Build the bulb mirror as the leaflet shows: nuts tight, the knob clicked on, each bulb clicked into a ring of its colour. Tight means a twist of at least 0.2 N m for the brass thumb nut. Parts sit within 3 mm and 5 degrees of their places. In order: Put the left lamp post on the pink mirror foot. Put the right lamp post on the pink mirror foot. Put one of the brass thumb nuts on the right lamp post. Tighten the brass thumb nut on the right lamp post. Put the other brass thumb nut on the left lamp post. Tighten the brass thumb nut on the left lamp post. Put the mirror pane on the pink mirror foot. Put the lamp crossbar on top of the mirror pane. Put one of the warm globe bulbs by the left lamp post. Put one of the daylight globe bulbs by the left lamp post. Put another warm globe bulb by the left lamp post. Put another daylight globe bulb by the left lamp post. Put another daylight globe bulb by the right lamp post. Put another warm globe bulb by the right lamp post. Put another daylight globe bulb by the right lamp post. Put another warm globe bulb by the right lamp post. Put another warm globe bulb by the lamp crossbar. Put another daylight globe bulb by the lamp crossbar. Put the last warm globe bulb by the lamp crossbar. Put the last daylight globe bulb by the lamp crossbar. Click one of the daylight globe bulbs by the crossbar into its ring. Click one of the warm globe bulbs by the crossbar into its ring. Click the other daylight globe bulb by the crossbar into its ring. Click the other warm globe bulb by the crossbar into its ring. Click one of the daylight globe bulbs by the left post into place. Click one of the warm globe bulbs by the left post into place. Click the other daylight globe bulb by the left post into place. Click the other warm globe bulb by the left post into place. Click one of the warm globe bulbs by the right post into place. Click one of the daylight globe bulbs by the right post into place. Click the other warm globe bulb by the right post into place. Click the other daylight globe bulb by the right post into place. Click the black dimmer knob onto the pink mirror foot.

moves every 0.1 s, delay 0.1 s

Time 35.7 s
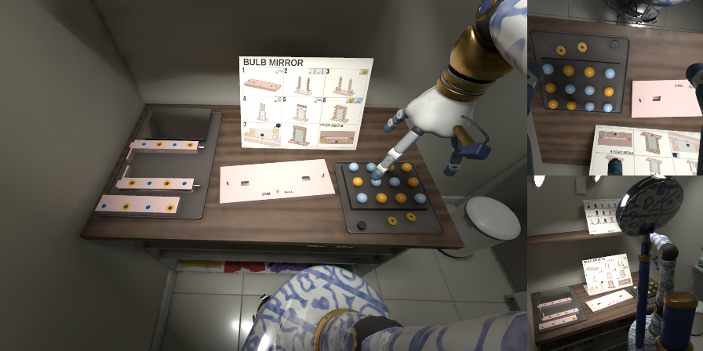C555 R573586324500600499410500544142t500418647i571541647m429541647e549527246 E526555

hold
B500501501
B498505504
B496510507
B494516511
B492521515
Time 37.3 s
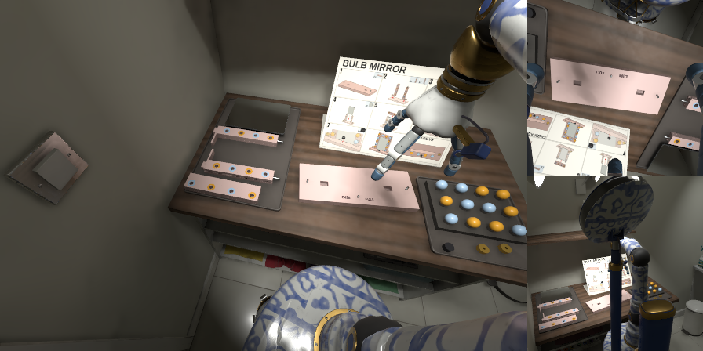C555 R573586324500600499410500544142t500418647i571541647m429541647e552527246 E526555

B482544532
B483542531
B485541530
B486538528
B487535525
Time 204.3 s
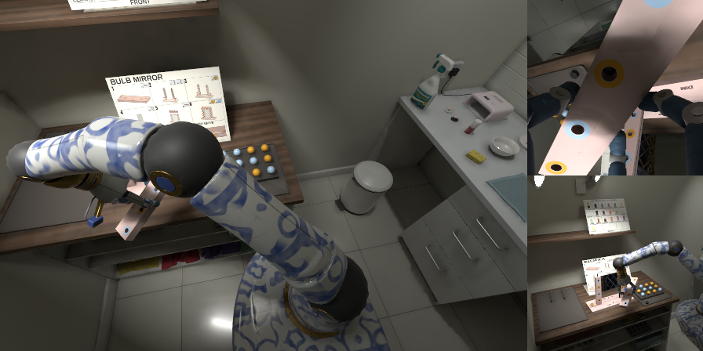C555 R421635332532590528420510560056t500454647i525518645m475518645e477555297 E490555

R510477512504475481500
R507480513505475481500
R504483512506475481500
R502484512506475481500i499488498m503485497
R500486512506476481500
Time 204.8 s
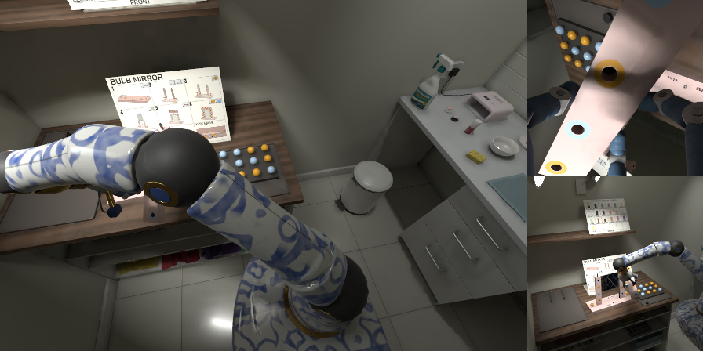C555 R425623339541574553409536520056t500454647i525518645m475518645e476554293 E490555

R499487512507476481500
R497488511507477481500
R495488510507477481500
R493489511507477481500
R492490512508476480500
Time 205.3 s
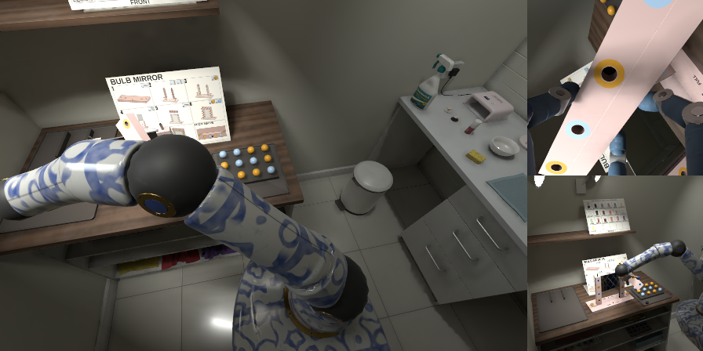C555 R423616346535553577425566489056t500454647i526518645m475518645e476553289 E490555

R490491513508477481500
R488491515508477481500
R486492517509477482500
R484493520510477482500
R482495525511477482500
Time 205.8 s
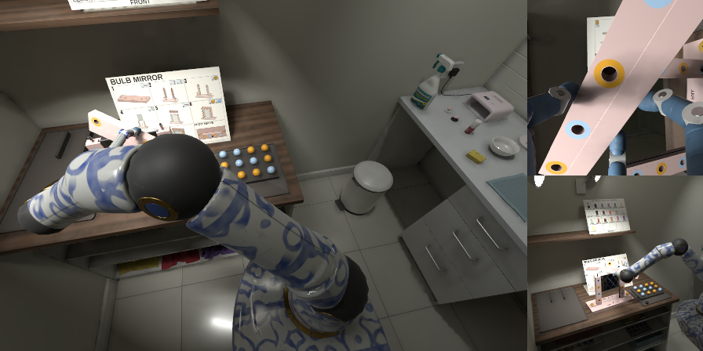C555 R415611355512531594462589476056t500454647i526518645m475518645e478551287 E490555

R479496529511477483500
R478497531512478484500
R479499531512480486500
R483500525509485490500
R489500517506490494500
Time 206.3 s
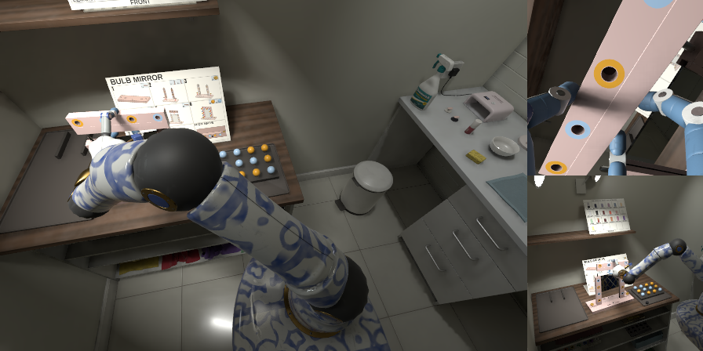C555 R403609370481512598498599488056t500454647i526518645m475518645e478552291 E490555

R495499509
R499500503501498500500
hold
hold
R500504499502500502500
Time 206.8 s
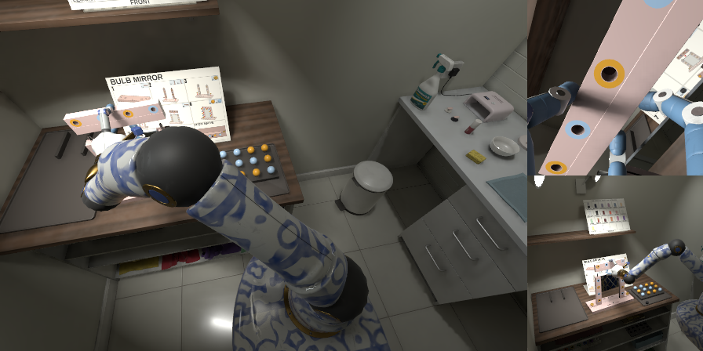C555 R401610373475509596503600492056t500454647i526518645m475518645e477553293 E490555

R500509497503500503500
R500512497
R500511499502500501500
R501509500
R500506500
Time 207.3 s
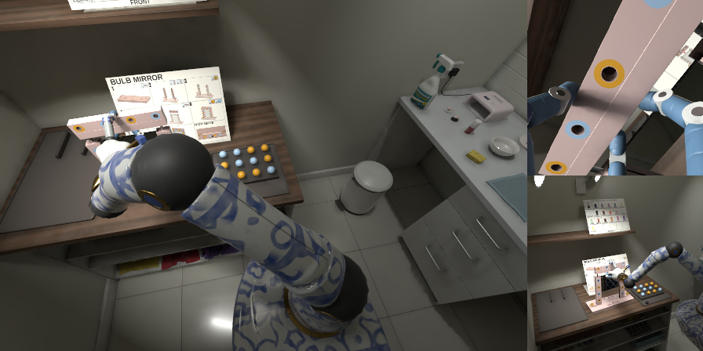C555 R401614372475504597500600496056t500453647i526517645m475518645e474556293 E490555

R501504500
R500503500499500500500
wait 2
R501501500
R501498500
R500495500
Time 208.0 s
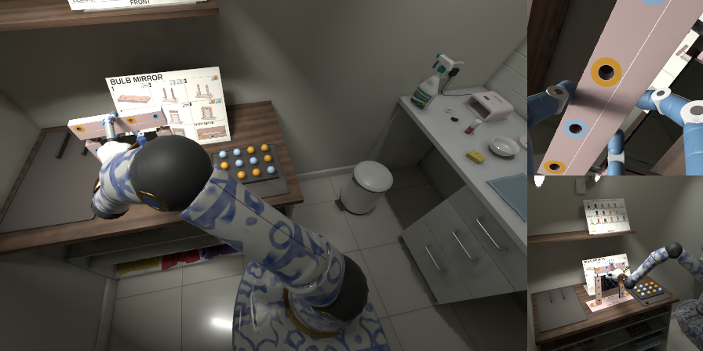C555 R401615372475504597499600496056t500451647i526515645m475516645e474557293 E490555

R500492500
R501491500
R501493500
hold
hold
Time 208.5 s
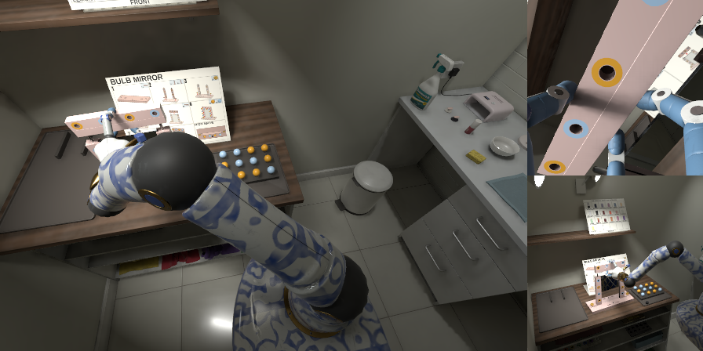C555 R401612372475505597500600495056t500452647i526516645m475516645e475555292 E490555

hold
R500503500e499503504
R499506500501500500500
R498508500
R498508499
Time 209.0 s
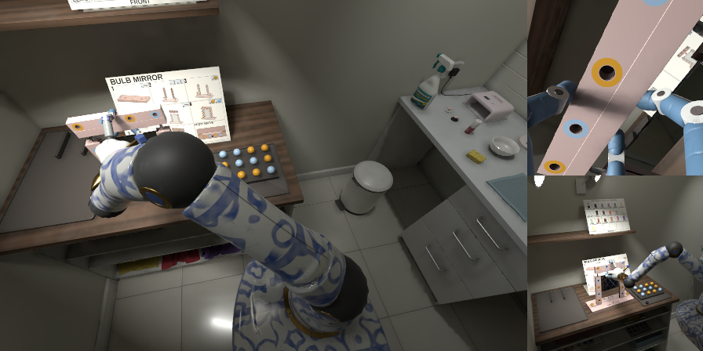C555 R401614372475504597500600496056t500452647i526516645m475516645e475556293 E490555

R500506500
R501505500
hold
hold
R500499500
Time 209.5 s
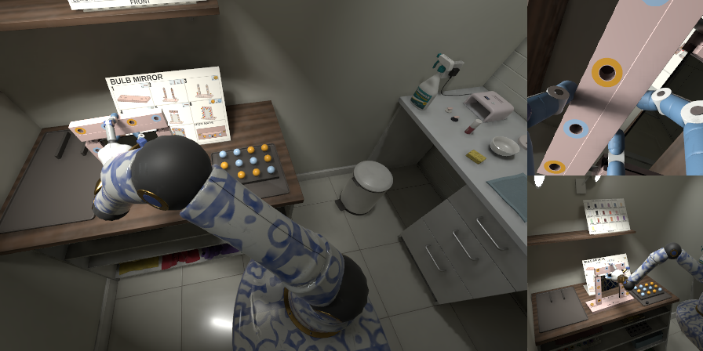C555 R400616372475504597500600496056t500452647i526516645m475516645e473558294 E490555

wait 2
Rt500515498i499495499m503495498
R500500500t500503500i500498500m500498500
Rt500499500i501500500m499500500
Rt500498500i501500500m498499500
Rt500498500i502500500m497499500
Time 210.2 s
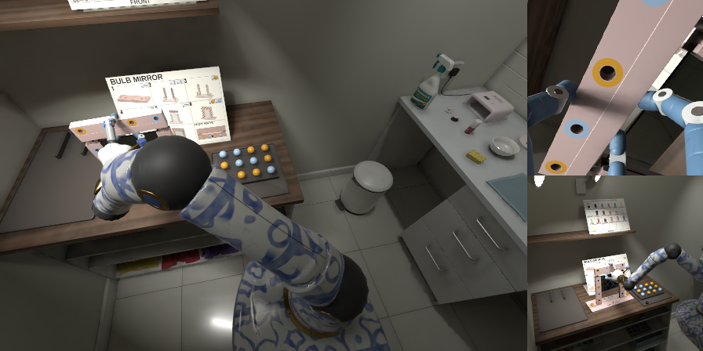C555 R400617372475504597500600496059t500450647i526517645m475518645e473558294 E490555

Rt500497500i503500500m497500500
Rt500497500i504500500m496500500
Rt500498500i504500500
Rt500501500m497499500
R501500500t500503500
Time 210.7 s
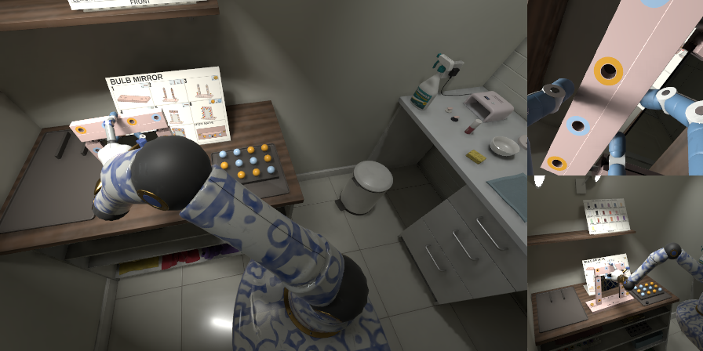C555 R400617372475504597500600496065t500447647i529519645m471520645e473558294 E490555

R501501500t500504500i502499500
R500501499498500499500t500505500
R500501498496500499500t500505500i501499500
R501501498494500499500i500499500
R501503498494500498500t500504500m499498500
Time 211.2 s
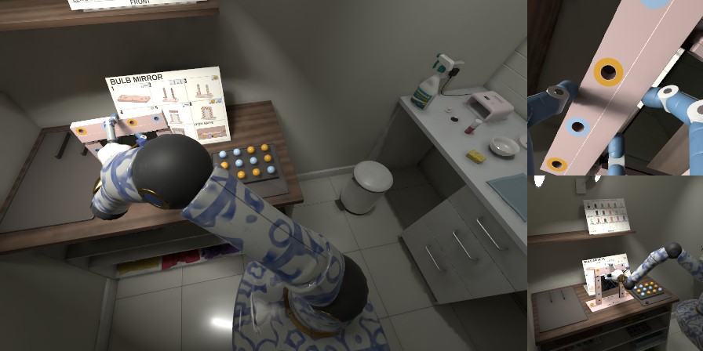C555 R400617372475508596501600492064t500452647i531519645m470520645e473557294 E490555

R501505498496500498500i499498500m500498500
R500507499t500505500
R500507500499500500500m501498500
R500505501t500506500i498498500
Rt500506499i498498499
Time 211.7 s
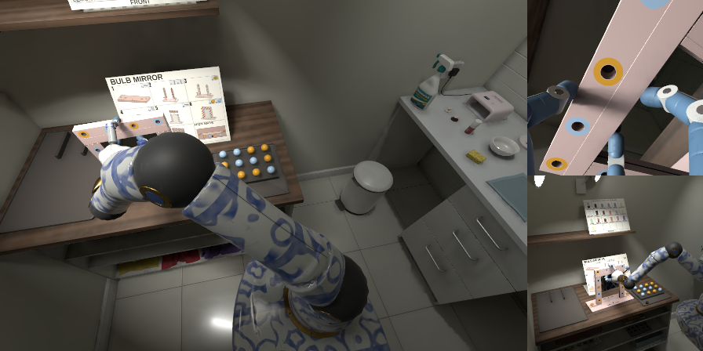C555 R401620371475513596502599488064t500451647i531518645m470519645e474557294 E490555

R500503501t500507499m501498500
Rt500508499i498499499m502498500
Rt500509499
Rt500508499i501501500m499500500
Rt500503499i513507501m487506500
Ri518509501m482508500
Rt500502499i515508501m484508500
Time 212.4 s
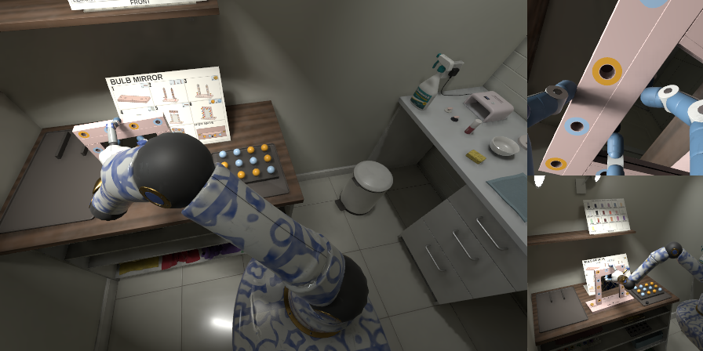C555 R400620371475512596502599488071t500450646i535520646m465520646e474557294 E490555

Rt500503500i507504501m493504501
Rt500503500
R500501500t500503501
R501500497t500503501m501500500
R503500492499500500500
R505499484t500502500
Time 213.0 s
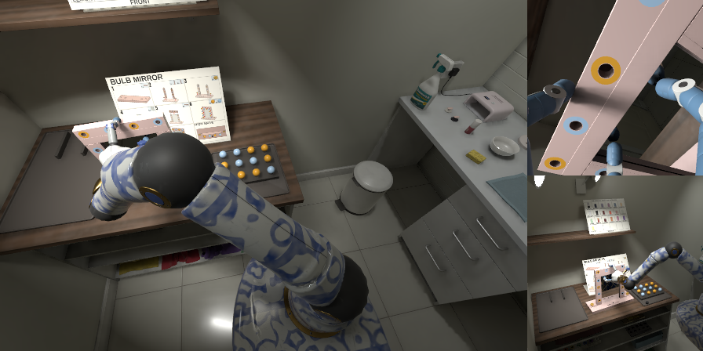C555 R401620371475513596502599487088t500449647i546526647m454526647e474557294 E490555

R509499478497501500500
R516503476493503500500t500501500
R524510482487506500500t500504500i497498500m503498500
R533518491480509500500t500509500i492495500m508495500
R540523500475511500500t500512500i490494500m510494500
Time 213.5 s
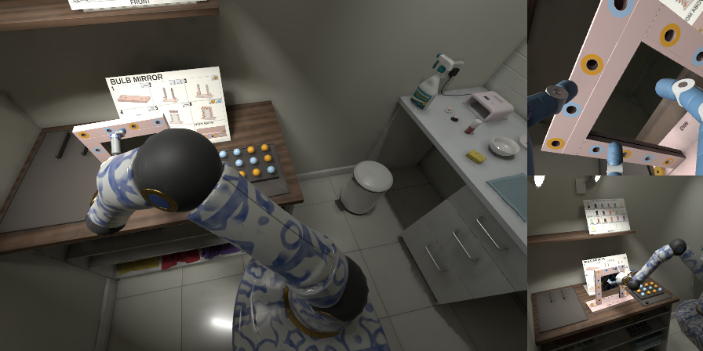C555 R408623361479523595501597477086t500451647i545526647m455526647e478551290 E490555

R545525508471512500500t500512500i490494500m510494500
R547526513470512501500t500513500i489494500m511494500
R547528518470512501500t500511500i489494500m511494500
R545531523470511502500t500506500i489494500m510494500
R542536527469511502500t500503499i497498499m503498499
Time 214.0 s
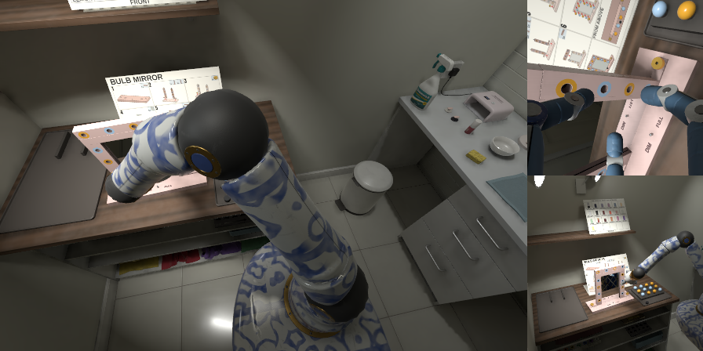C555 R431637364496566575491575434051t500470647i531518647m470517647e492543297 E490555

R540538530470510503500t500501500i499499500m501500500
R539538532470509503500t500502499i498499499m502499499
R539535533471509503500t500507498i491495497m509495497
R537530533472508503500t500512496i484491494m515491494e535536558
R534524530474506503500t500498501i501501501m499501501
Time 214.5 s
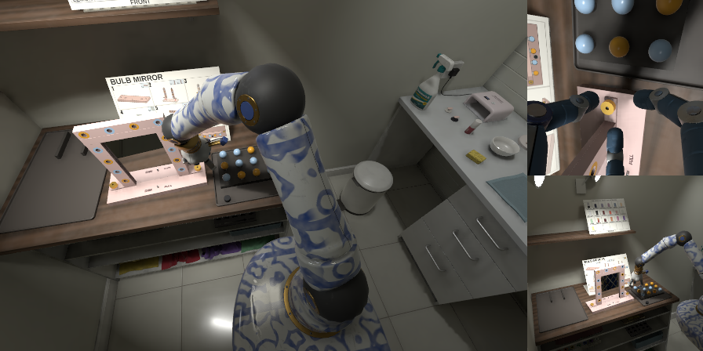C555 R453658378502595530473530408038t500474646i524514646m476514646e506550321 E490555

R527516523481504503500i504503503m496502503
R517510514488503502500m493504504
R508504506
Ri501500500
hold
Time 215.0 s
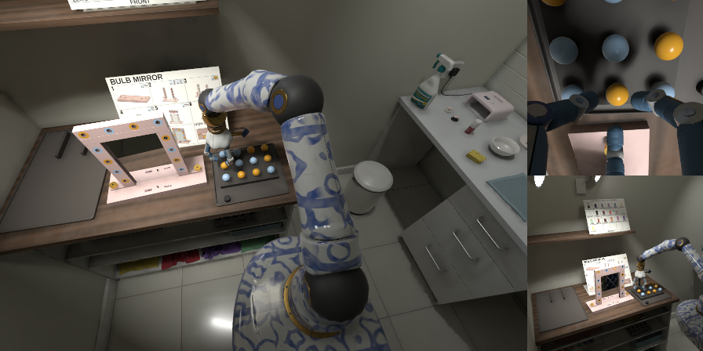C555 R465666388499600500465500406037t500473647i523513647m477513647e517564337 E490555

hold
R499508499
R499515498
R499520497
R499519498t500504500i497499500m503498500
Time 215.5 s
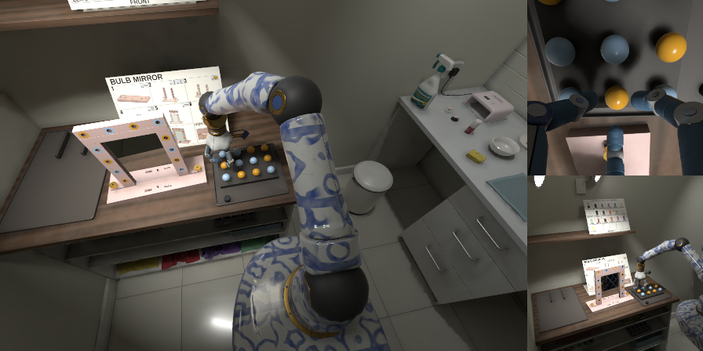C555 R464669387499600500465500406037t500473647i523513647m477513647e516566338 E490555

R500515499t500506500i496497500m505497500
R500510500500500500500i496497500
R500505500t500506500i495497500m505497500
Rt500506500i495498500m505497500
Rt500501500i499500500m501499500
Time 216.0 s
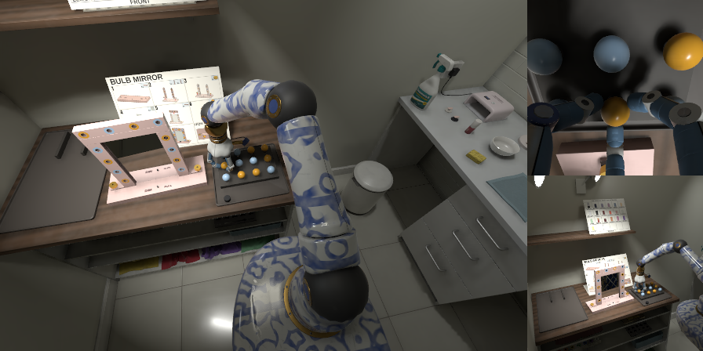C555 R464676387500600500465500406027t500479647i519511647m481511647e515569340 E490555

Rt500504498i494497497m506496497
Rt500508495i489493494m512493493
Rt500512494i486492492m515492491
R500499500t500511495m514492493
R500495500
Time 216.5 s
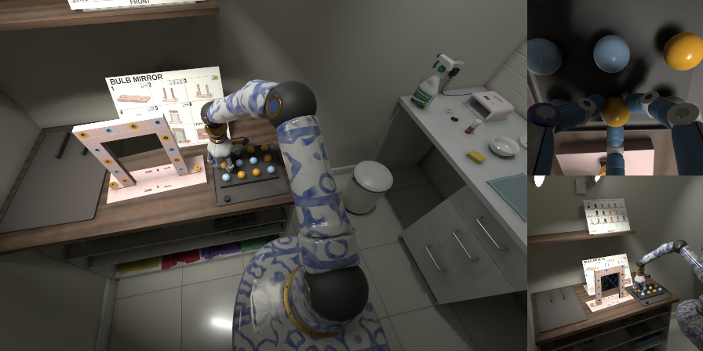C555 R464676387500600500465500406023t500480646i518509646m484510646e515569340 E490555

R499489499m512492494
R496479494503498499500
R491469488507496498500
R480464478514493496500
R471463470520491495500
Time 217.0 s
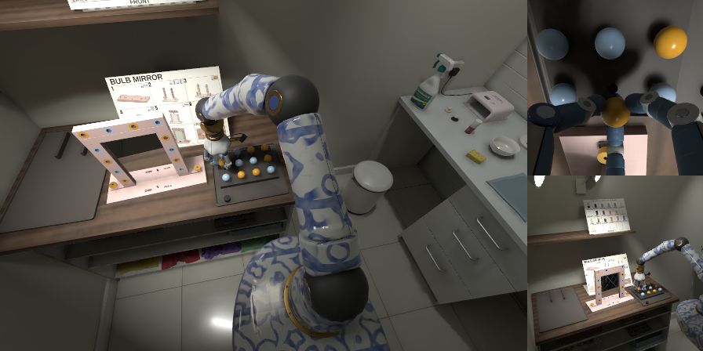C555 R462668384501600505468505405023t500481646i518509646m483510646e514562335 E490555

R462467465525489494500
R457473464527488494500
R451483466528489495500
R447492470529489496500
R442504475529490497500
